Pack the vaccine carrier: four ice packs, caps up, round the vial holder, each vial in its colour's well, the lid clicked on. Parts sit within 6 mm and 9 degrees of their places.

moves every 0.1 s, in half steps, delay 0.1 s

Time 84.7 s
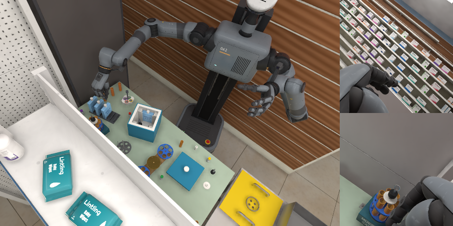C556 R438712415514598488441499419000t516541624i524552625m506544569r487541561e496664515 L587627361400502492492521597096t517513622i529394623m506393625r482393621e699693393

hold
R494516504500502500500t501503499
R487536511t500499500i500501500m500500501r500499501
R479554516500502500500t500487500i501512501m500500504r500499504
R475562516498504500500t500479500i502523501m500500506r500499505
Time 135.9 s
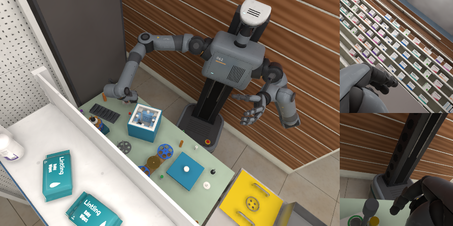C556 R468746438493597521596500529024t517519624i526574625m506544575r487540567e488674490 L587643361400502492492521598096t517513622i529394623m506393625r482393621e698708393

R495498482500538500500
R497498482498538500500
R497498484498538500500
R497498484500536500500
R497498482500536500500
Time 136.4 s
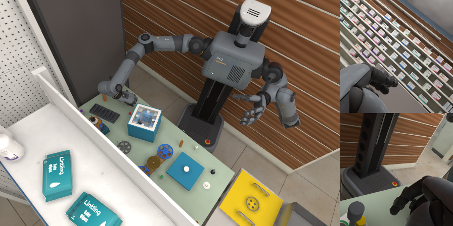C556 R468745432502597523599500490024t517519624i526574625m506544575r487540567e489675490 L587643361400502492492521598096t517513622i529394623m506393625r482393621e698708393

R497498482498538500500
R497498484498538500500e499486510
R497496484498538500500
R497496484498538500500
R499498484500538500500
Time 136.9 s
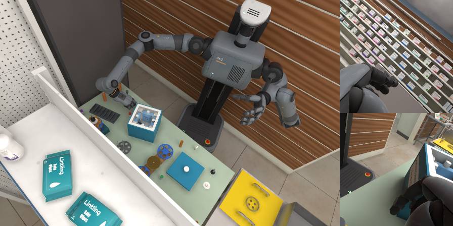C556 R467744427510598519589500455024t517519624i526575625m506544575r487540567e489672493 L587643361400502492492521598096t517513622i529394623m506393625r482393621e698708393

R499496484500538500500
R499496484498538500500
R499494484498538500500
R499496484500536500500
R497496486500536502500
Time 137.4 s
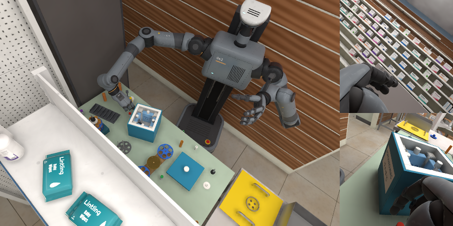C556 R467743423516598515570500429024t517519624i526575625m506544575r487540567e489669497 L587643361400502492492521598096t517513622i529394623m506393625r482393621e698708393

R499496486498538502500
R501494486498538500500
R501496486498538500500
R499496484498538500500
R499500486500538500500
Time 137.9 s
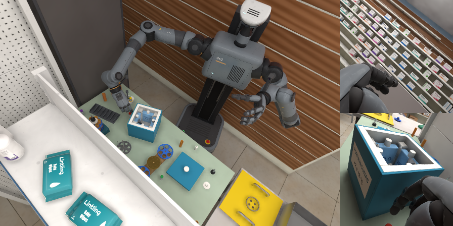C556 R466742419520598508537500407024t517519624i526575625m506544575r487540567e491662504 L587643361400502492492521598096t517513622i529394623m506393625r482393621e698708393

R499504490500538500500
R500512494498530500500
R500522498498520500500
R500520500500510500500
hold
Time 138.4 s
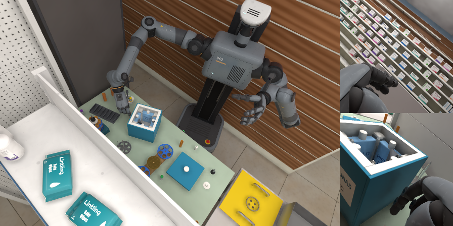C556 R466746417522598502514499401024t517519624i526575625m506544575r487540567e491658506 L587643361400502492492521598096t517513622i529394623m506393625r482393621e698708393

hold
hold
R504508496t500506500i500494500
R507520491500500502500t500507500
R506524494i499494500
R502520498t500505500i499494500
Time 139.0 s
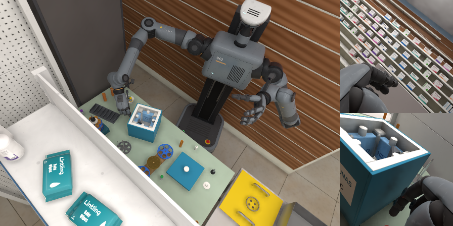C556 R467748416521598503514500401018t517522624i526570625m506544575r487540567e491660506 L587643361400502492492521598096t517513622i529394623m506393625r482393621e698708393

R500516500t500505500i499494500
R500510500i499493500
Rt500504500i499493500
Rt500505500i499493500
R500500500t500505500i499493500
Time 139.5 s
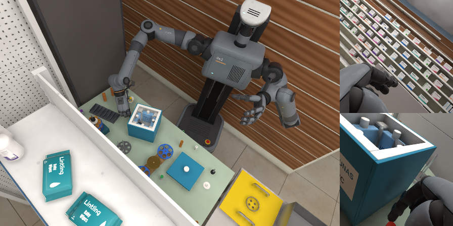C556 R467752416521598503514500401006t517530624i525560626m506544575r487540567e491663505 L587643361400502492492521598096t517513622i529394623m506393625r482393621e698708393

Rt500501499i500496499
Rt500504498i499494497m500500499r500500499
Rt501507498i500493497m500500497r500500497
Rt501508498
Rm500500497r500500497
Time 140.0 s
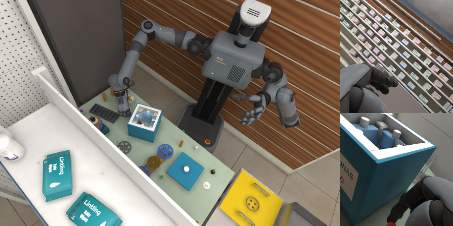C556 R467752415521598503514500401004t516530623i524557625m506544574r487540566e491663505 L587643361400502492492521598096t517513622i529394623m506393625r482393621e698708393

R500496502m500500497r500500497
R500484504m500500497r500500497
R501472510500496500500
R495472533500486500500t502506499i499493498m500500497r500501498
R484478555500478500500
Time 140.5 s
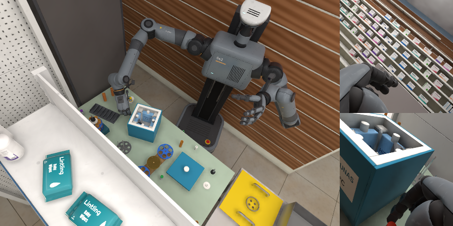C556 R467748417521598503516500401003t516531623i524558625m506544569r487540561e492659506 L587643361400502492492521598096t517513622i529394623m506393625r482393621e698708393

R472476574500472500500
R462470581500470500500m500500498r500501499e504474504
R466474571500470498500e502488500
R476484554502472498500e500502498
R489506535502480500500
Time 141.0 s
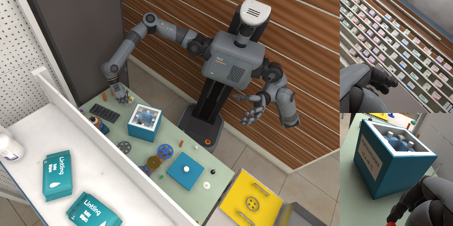C556 R459741436519598507541499409003t516531624i524557625m506544566r487542559e493654508 L587643361400502492492521598096t517513622i529394623m506393625r482393621e698708393

R500522520502488500500
R503518512
R500506504500498500500
R500500500
hold
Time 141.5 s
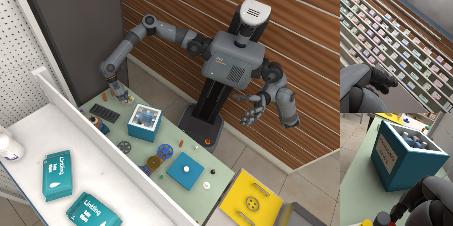C556 R459744441518598509548499412003t516531624i524557625m506544566r487542559e492656508 L587643361400502492492521598096t517513622i529394623m506393625r482393621e698708393

hold
R502504502
R504506504
R504508504
R502510502
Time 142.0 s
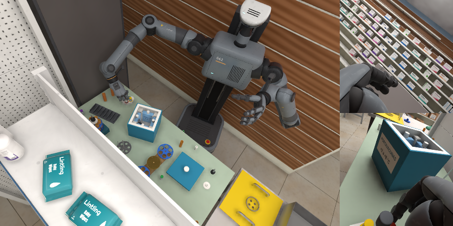C556 R459746441518598509548499412003t516531624i524557625m506544566r487542559e492656508 L587643361400502492492521598096t517513622i529394623m506393625r482393621e698708393

R502512502
R500512500
R500510500
R500510500
R500510500
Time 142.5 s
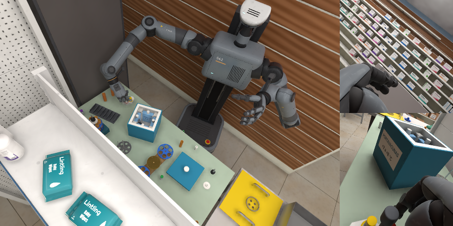C556 R459748441518598509548499412003t516531624i524557625m506544566r487542559e492658508 L587643361400502492492521598096t517513622i529394623m506393625r482393621e698708393

R500510500
R500512500t503507498
R500510500
hold
R500500500
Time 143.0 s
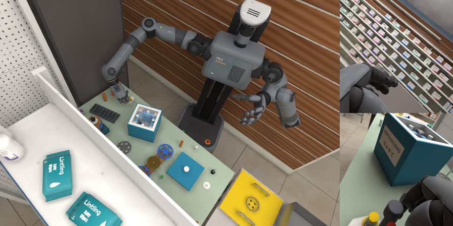C556 R459751441518598509548499412003t517531623i524557625m506544566r487542559e492661508 L587643361400502492492521598096t517513622i529394623m506393625r482393621e698708393

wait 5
Rt501505499i499495498
Rt501502500i500498500
Rt500499500i500501500
Rt500499500i500501500
Rt500498500i500502500
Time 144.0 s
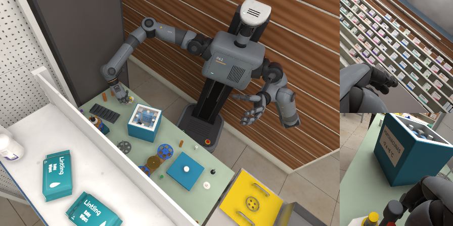C556 R459751441518598509548499412005t517530624i525559626m506544566r487542559e492661508 L587643361400502492492521598096t517513622i529394623m506393625r482393621e698708393

Rt500498500i500503500
Rt500494500i500507500m500500501r500500501
Rt500496500i501507500m500500505r500499504
Rt500498500m500500506r500499505
Rt500501500i500502499m500500506r500499505
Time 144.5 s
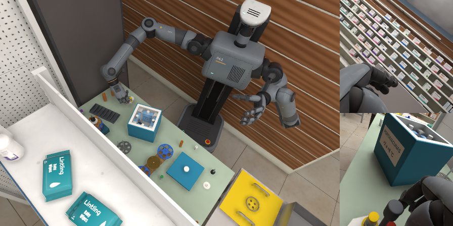C556 R459751441518598509548499412013t517525624i525565626m506544568r487541561e492661508 L587643361400502492492521598096t517513622i529394623m506393625r482393621e698708393

Rt500502500m500500505r500499504
hold
hold
hold
R500480494t500494500i501506500
R497462486500502500500t500492500i501508500
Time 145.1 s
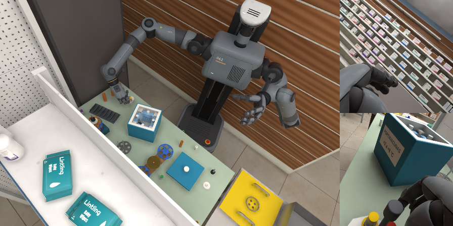C556 R459751441518598509548499412012t517527624i525566625m506544575r487540566e492660508 L587643361400502492492521598096t517513622i529394623m506393625r482393621e698708393

R488468481500512500500t500492500
R482486479500524500500
R474496480500532500500
R469498484500536500500
R467498487500538500500
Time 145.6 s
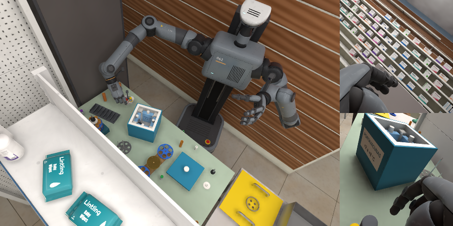C556 R455745436520598506531500405024t517518624i526574625m506544575r487540566e492658507 L587643361400502492492521598096t517513622i529394623m506393625r482393621e698708393

R467498489500540500500
R465498489498538500500
R465498489498538502500
R465498489500538502500
R467498491500538500500
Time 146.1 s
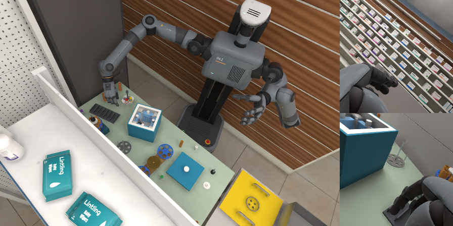C556 R445745432521598498494500400024t517518624i526574625m506544575r487540566e492656508 L587643361400502492492521598096t517513622i529394623m506393625r482393621e698708393

R467496491500538500500
R467498491500538502500
R465498491498538502500
R467498491498538500500
R465496491500538502500
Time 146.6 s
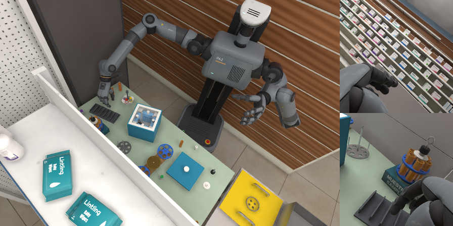C556 R437744430520598492462500407024t517518624i526574625m506544575r487540566e493654508 L587643361400502492492521598096t517513622i529394623m506393625r482393621e698708393

R467498493500538502500
R467498493500540500500
R467498493500540500500
R467498491500538502500
R467498491498538502500
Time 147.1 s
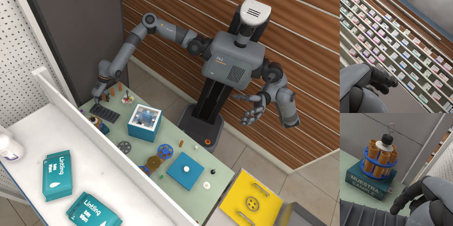C556 R427744427515598486432500427024t517518624i526574625m506544575r487540566e492653507 L587643361400502492492521598096t517513622i529394623m506393625r482393621e698708393

R467498491498540500500
R467498491498540500500
R465498491500538502500
R465498493500538502500
R467498491498540500500
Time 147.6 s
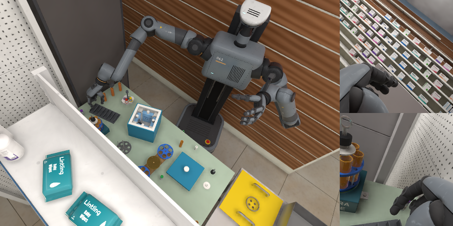C556 R418743424509598481410500455024t517518624i526574625m506544575r487540566e491658505 L587643361400502492492521598096t517513622i529394623m506393625r482393621e698708393

R467498491498540500500e492526479
R467498491500538502500
R467496491500538502500
R467498493500540500500
R467498493500538500500
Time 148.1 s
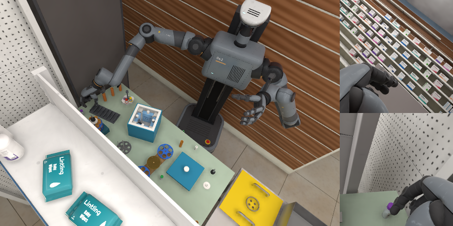C556 R409743422502598479400500491024t517518624i526574625m506544575r487540566e489666500 L587643361400502492492521598096t517513622i529394623m506393625r482393621e698708393

R469498490500538502500
R469498490500538502500
R467498491500538500500
R469502490500536500500
R481514493500528502500
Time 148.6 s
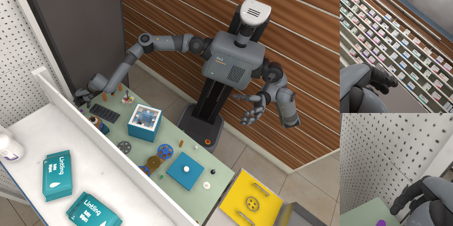C556 R399742419494598480405500530024t517518624i526574625m506544575r487540566e489677484 L587643361400502492492521598096t517513622i529394623m506393625r482393621e698708393

R494524498500518502500
R500518502500510502500
hold
R500500500500500500500
hold
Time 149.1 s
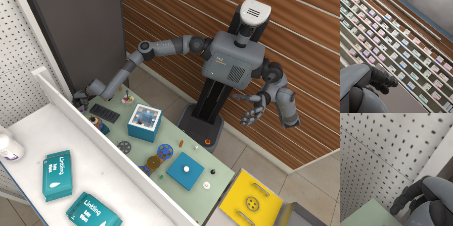C556 R397746419490598481409499542024t517518624i526574625m506544575r487540566e489680480 L587643361400502492492521598096t517513622i529394623m506393625r482393621e698708393

hold
R496512498t500504500i500498500
R492522497t500507500i500496500
R494526498
R498522500t500505500i500496500
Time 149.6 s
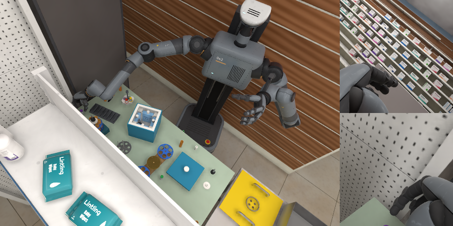C556 R396749418491598481409499542019t517522624i526572625m506544575r487540566e490683477 L587643361400502492492521598096t517513622i529394623m506393625r482393621e698708393

R500514500t500505500i500496500
R500508500t500504500i500496500
R500504500t500504500i500496500
Rt500504500i500496500
Rt500504500i500496500
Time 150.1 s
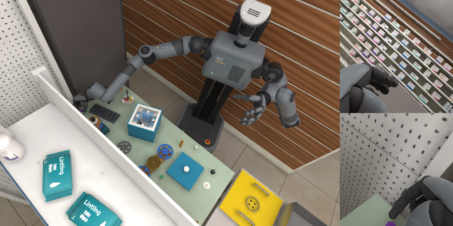C556 R396752418491598481409499542010t517529624i525566625m506544575r487540566e491684476 L587643361400502492492521598096t517513622i529394623m506393625r482393621e698708393

Rt500505500i500496500
Rt500505500i500496500
Rt500505500i500496500
Rt500501500i500499500
Rt501504498i500496498m500500499r500500499
